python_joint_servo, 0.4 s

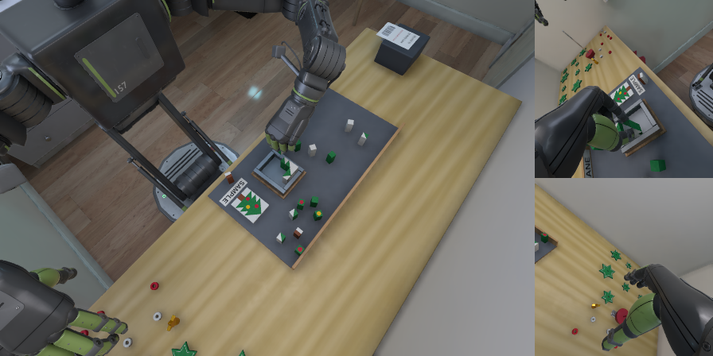R joints 90 64 -52 105 -104 97 -145, 479 -335 274, 0 0 -100, 100 0 0, 96, tips 15 -12 123, 21 106 124, 4 106 125, -13 107 122, -28 104 102. L joints 79 43 -69 94 108 -77 -45, 467 114 113, 1 1 -100, 7 100 1, 4, tips 15 -33 125, 15 -60 126, 6 -44 68, -10 -41 61, -21 -40 55. Torso joints 374. Base. Camera 673 -151 672, -28 28 -92, 77 64 -4
right.servo_j([1.570, 1.125, -0.912, 1.834, -1.811, 1.695, -2.536])
right.gripper.move(0.096)
right.move_thumb(0.015, -0.012, 0.123)
right.move_index(0.021, 0.106, 0.124)
right.move_middle(0.004, 0.106, 0.125)
right.move_ring(-0.013, 0.107, 0.122)
right.move_little(-0.028, 0.104, 0.102)
left.servo_j([1.382, 0.747, -1.212, 1.647, 1.883, -1.336, -0.783])
left.gripper.move(0.004)
left.move_thumb(0.015, -0.033, 0.125)
left.move_index(0.015, -0.060, 0.126)
left.move_middle(0.006, -0.044, 0.068)
left.move_ring(-0.010, -0.041, 0.061)
left.move_little(-0.021, -0.040, 0.055)
torso.move(0.374)
base.move(0.000, 0.000, 0.000)

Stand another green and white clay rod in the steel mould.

left.servo_j([1.372, 0.742, -1.218, 1.673, 1.849, -1.290, -0.712])
left.gripper.move(0.000)
left.move_thumb(0.015, -0.039, 0.123)
left.move_index(0.016, -0.055, 0.124)
